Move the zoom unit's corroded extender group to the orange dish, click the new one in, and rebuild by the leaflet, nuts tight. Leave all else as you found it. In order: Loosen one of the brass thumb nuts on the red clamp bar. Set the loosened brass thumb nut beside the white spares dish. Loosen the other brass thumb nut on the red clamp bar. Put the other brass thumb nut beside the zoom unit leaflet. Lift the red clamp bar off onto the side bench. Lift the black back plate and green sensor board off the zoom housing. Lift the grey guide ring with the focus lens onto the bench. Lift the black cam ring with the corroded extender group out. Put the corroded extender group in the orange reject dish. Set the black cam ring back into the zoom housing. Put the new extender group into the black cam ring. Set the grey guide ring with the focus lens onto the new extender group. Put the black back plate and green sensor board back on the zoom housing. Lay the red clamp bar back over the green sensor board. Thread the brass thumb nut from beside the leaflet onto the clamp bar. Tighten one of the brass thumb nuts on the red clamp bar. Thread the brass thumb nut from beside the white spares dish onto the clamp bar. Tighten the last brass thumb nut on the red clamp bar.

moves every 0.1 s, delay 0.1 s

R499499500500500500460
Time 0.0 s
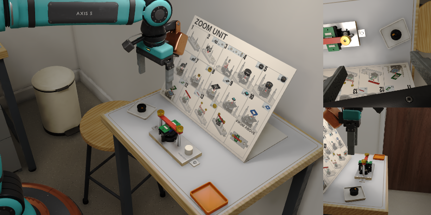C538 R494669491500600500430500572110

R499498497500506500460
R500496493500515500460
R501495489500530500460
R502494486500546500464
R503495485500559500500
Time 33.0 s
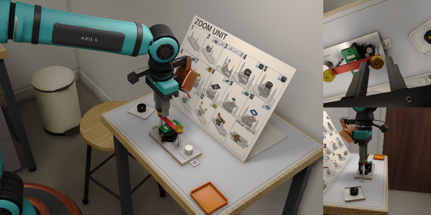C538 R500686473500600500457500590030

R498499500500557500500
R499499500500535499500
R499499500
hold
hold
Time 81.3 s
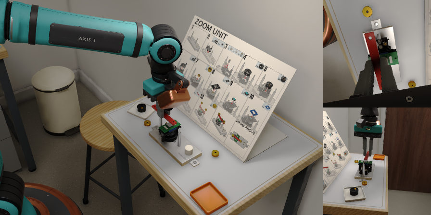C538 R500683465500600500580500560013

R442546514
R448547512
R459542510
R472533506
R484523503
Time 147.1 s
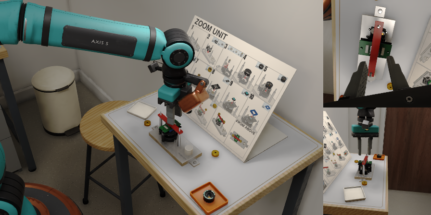C538 R510683461500600500543500590034

R523495488500429500500
R523498487500428500500
R524501488500428500500
R524503488500428500500
R523505488500428500500
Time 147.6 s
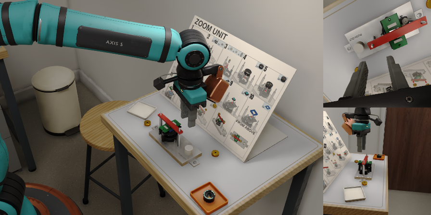C538 R520682457500600500450500587034

R523506488501428500500
R522508488501428500500
R522510488500428500500
R521511488500428499500
R520513489500428499500
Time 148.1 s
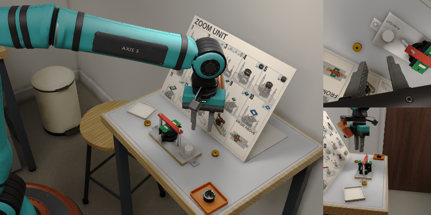C538 R529686452500600500400500506034

R519515490500428500500
R518517491500428500500
R517519492500429500500
R514520493500437500500
R509522495500450500500
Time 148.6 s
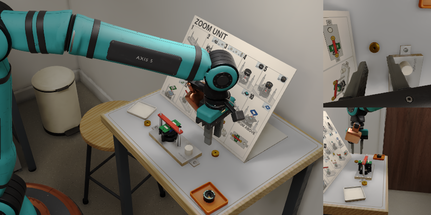C538 R537693448500600500439500421034

R506520496500466500500
R502513498500480500500
hold
R499501500
hold
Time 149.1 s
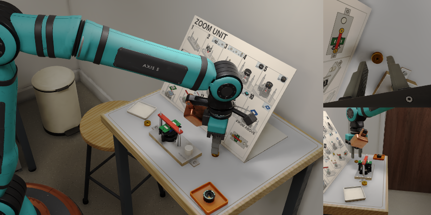C538 R539699447500600500473500404034

hold
hold
R499506500
R499514500
R499518500
R499517500
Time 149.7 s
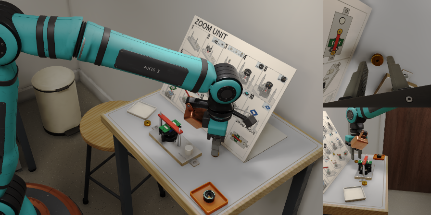C538 R539702447500600500474500403034

R499511500
hold
hold
hold
hold
R498499500500500499466
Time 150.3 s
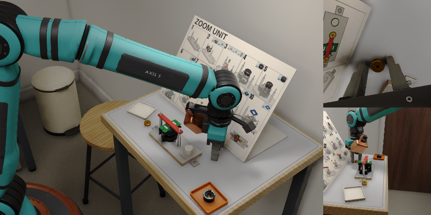C538 R539706447500600500474500403034

hold
hold
R499498500
R499494500
R498485500
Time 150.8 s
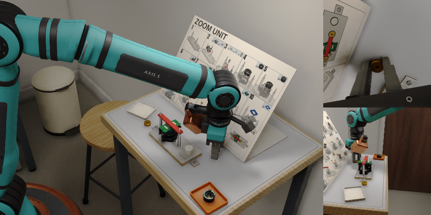C538 R539706447500600500474500403021

R494472501500499500500
R487457503500496500500
R475446507500494500500
R461441510500493500500
R449447513500492500500
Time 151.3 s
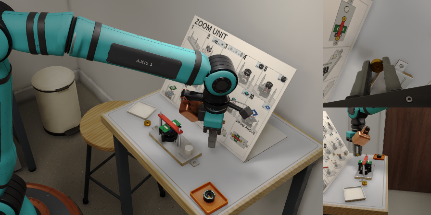C538 R535693448500600500478500402021

R442458514500492500500
R445476514500493500500
R457495511500495501500
R471506507500497501500
R484508504
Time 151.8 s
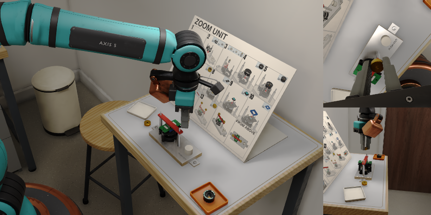C538 R515681453501600500487500401021

hold
hold
hold
R499498500
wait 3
R499500500
R499501499
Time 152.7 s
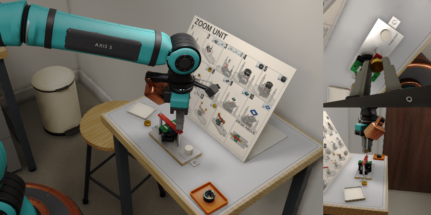C538 R513683454500600500488500401021

R499503499
R499504500
R499505500
R499505500
R499506500
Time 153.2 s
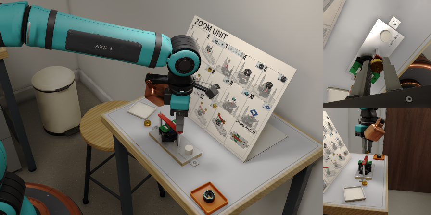C538 R513685454500600500488500401021

R499506500
R499504500
hold
hold
hold
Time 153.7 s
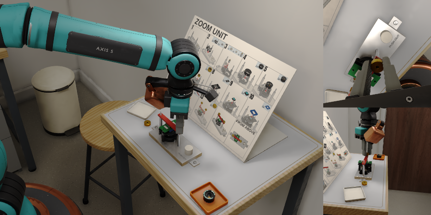C538 R513687454500600500488500401021

R499499500500523499500
R499499500500546499500
R499499500500565500500
R499499500500572500500
R499499500500575500500
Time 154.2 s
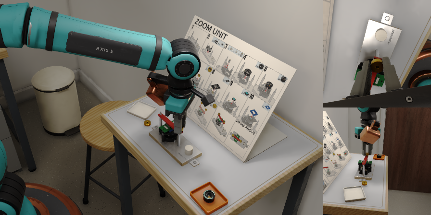C538 R513687454500600500452500412021

R499499501500576499500
R499499501500576500500
R499499501500576500500
R500499501500576500500
R500499501500576500500
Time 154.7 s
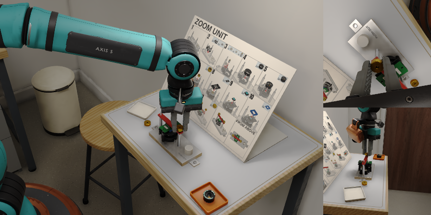C538 R513687453500600500400500496021

R500499501500576500500
R500499501500576499500
R500499501500576499500
R500499501500577499500
R500499500500577499500
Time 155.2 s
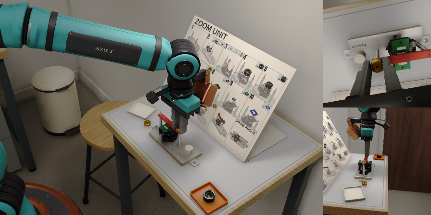C538 R512687454500600500446500584021

R500499500500576499500
R500499500499576500500
R500499500499576500500
R500499500499576500500
R500499500499576500500
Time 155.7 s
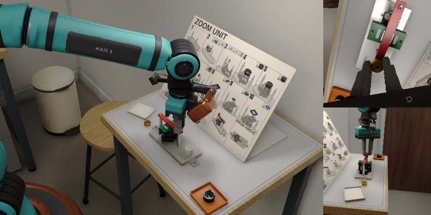C538 R512687454500600500545500589021

R500499500499576500500
R500499500500577500500
R500499499500577500500
R500499499500576500500
R500499499499576500500
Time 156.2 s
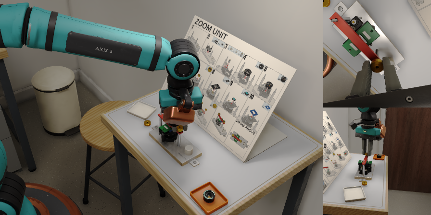C538 R513687454500600501600500506021

R500499499499576500500
R499499499500576500500
R499499500500573500500
R499499500500553500500
R499499500500531500500
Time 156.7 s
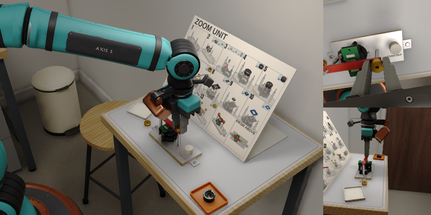C538 R513687454500600500556500417021

hold
hold
hold
hold
R499499500500477500510
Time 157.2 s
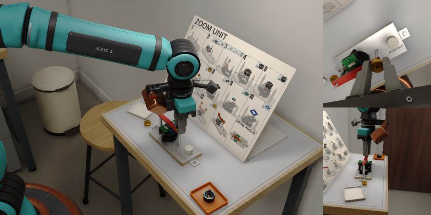C538 R513687454500600500532500405021

R499499500500454500509
R499499500500435500500
R499499500500428500500
R499499500500425500500
R499499500500424500500
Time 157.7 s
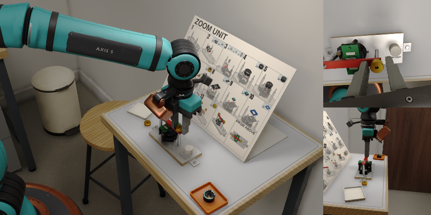C538 R513687454500600500578500438030

R498499500500424499500
R498499500500424499500
R498498500500424499500
R499498500500424500500
R499498500500423500500
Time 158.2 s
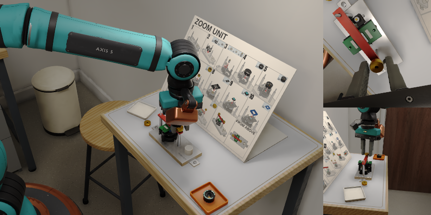C538 R513687454500600500593500536030

R499499500500423500500
R499499500500424499500
R499499500500424499500
R499499500500424499500
R498499500500424500500
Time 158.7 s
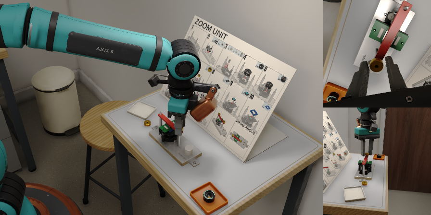C538 R513687454500600500516500599030

R498498500500424500500
R498498500500424500500
R499498500500424500500
R499499500500424500500
R499499500500423500500
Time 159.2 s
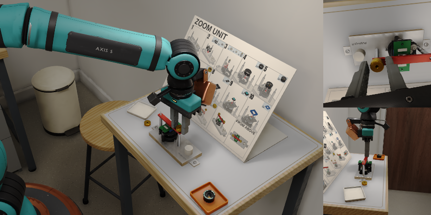C538 R513687454500600500430500571030

R499499500500423500500
R499499500500424500500
R499498500500424500500
R499498500500424500500
R499498500500424500500
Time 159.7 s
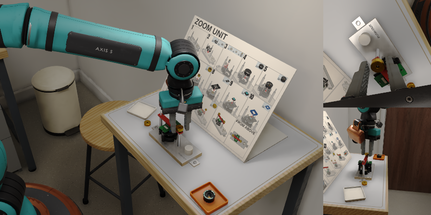C538 R513687454501600500406500465030

R499499500500424500500
R499499500500427500500
R499499500500447500500
R498499500499469500500
hold
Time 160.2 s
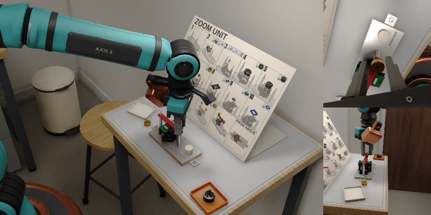C538 R513687454501600501477501403030

hold
R499498500
hold
R499498500500504500471
R499499500500523500500
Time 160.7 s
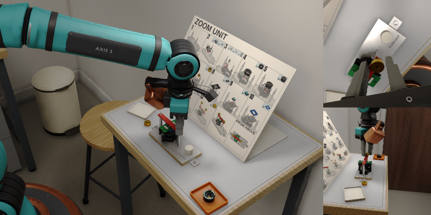C538 R513687454500600500488500401030

R499499500501546500500
R499499500500563500500
R499499500500572500500
R499499500500575500500
R499499501500576500500
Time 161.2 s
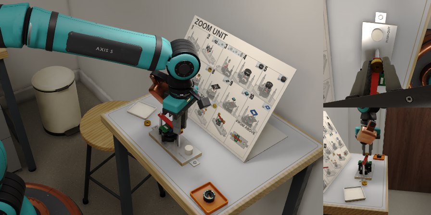C538 R513687454500600500444500417021

R499499501500576499500
R499499501500576499500
R499499501500576499500
R500499501500576499500
R500499501500576499500
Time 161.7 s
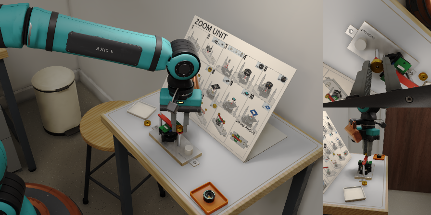C538 R513687453500600500401500516021

R500499501500576499500
R500499501500576499500
R500499501500576499500
R500499501500576499500
R501499500500577499500
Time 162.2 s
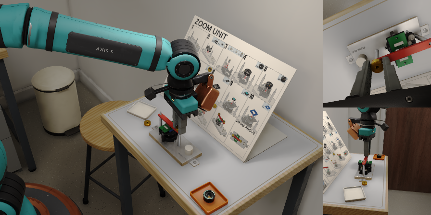C538 R512687454499600500464500593021

R501499500499577499500
R501499500499576499500
R501499500499576499500
R500499500499576499500
R500499500499576499500
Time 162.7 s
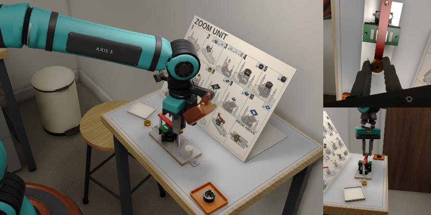C538 R512687454500600500563500578021

R500499500500576500500
R500499500500576500500
R500499499500577500500
R500499499500577500500
R500499499500577500500
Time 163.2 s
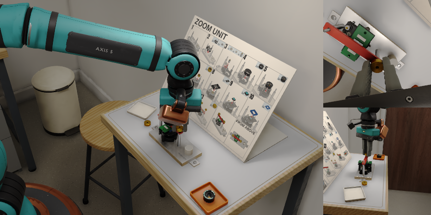C538 R513687454500600500599500485021

R499499499500576500500
R499499500500572500500
R499499500500553500500
R499499500500531500500
hold
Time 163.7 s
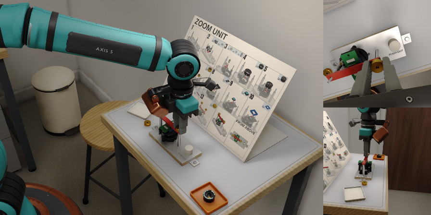C538 R513687454500600500549500413021

hold
hold
hold
R499499500500477500510
R499499500500454500509
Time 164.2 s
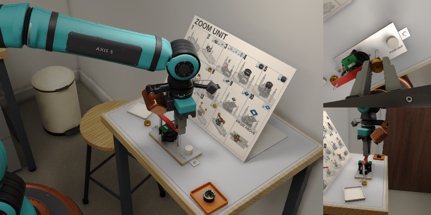C538 R513687454500600500532500405021

R499499500500435500500
R499499500500428500500
R499498500500425500500
R499498500500424500500
R498498500500424500500
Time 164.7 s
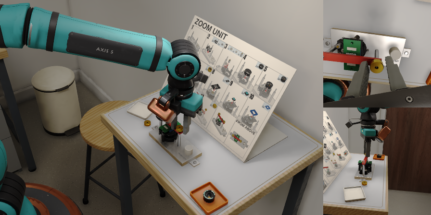C538 R513687454500600500584500446030

R498499500500424500500
R498499500500424499500
R499499500500423499500
R499499500500423499500
R499499500500424500500
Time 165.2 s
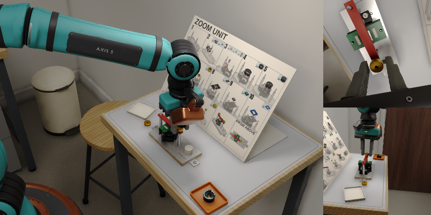C538 R513687454500600500584500554030

R499499500500424500500
R499498500500424500500
R499498500500424500500
R498498500500424500500
R498499500500424500500
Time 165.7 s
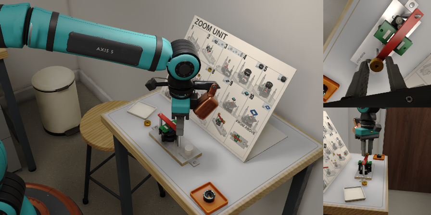C538 R513687454500600500506500600030

R498499500500424500500
R499499500501424500500
R499498500501423500500
R499498500500423500500
R499498500500424500500
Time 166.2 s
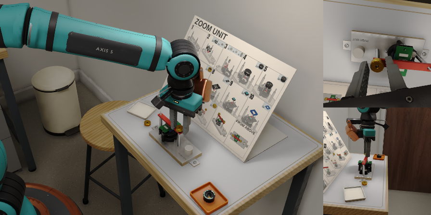C538 R513687454500600500411500546030

R499499500500424500500
R499499500500424500500
R499499500500424500500
R499499500500424500500
R499499500500424500500
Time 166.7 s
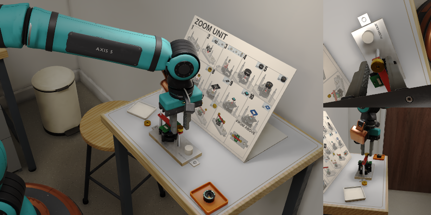C538 R513687454500600500415500447030

R499499500500427500500
R499498500500447500500
R498498500500469500500
hold
hold
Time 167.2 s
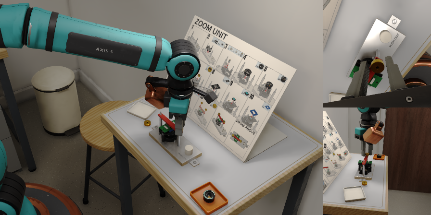C538 R513687454500600500484501401030

R499499500
hold
R499499500500504500471
R499499500500523500500
R499499500500546500500
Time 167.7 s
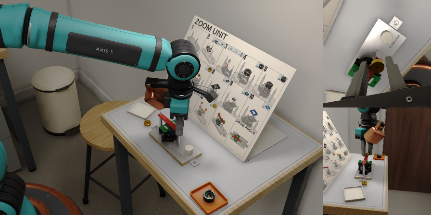C538 R513687454500600500488500401030

R499499500500563500500
R499499500500572500500
R499499500500575500500
R499499501500576500500
R499499501500576500500
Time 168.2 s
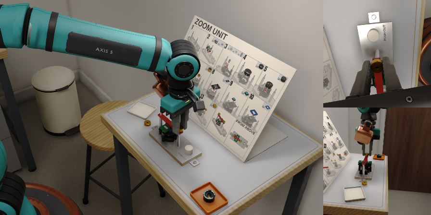C538 R513687454500600500421500438021

R499499501500576500500
R499499501500576500500
R500499501500576500500
R500499501500576500500
R500499501500576499500
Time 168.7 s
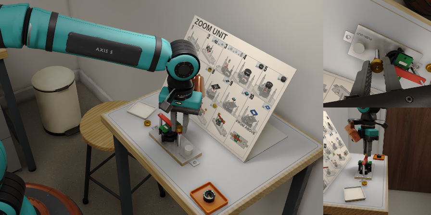C538 R513687453500600500407500536021

R500499501500576499500
R500499501500576499500
R500499501500576499500
R500499500500576499500
R501499500500577499500
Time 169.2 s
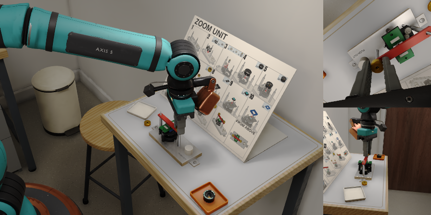C538 R512687454500600500474500597021

R501499500499577499500
R500499500499577500500
R500499500499576500500
R500499500500576500500
R500499500500576500500
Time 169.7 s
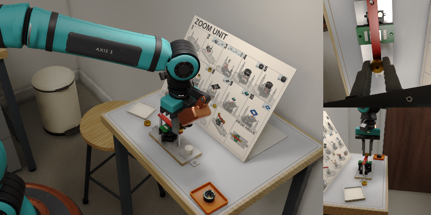C538 R513687454500600500578500563021

R500499500499576500500
R500499499499576500500
R500499499500576500500
R500499499500576500500
R499499499500576500500
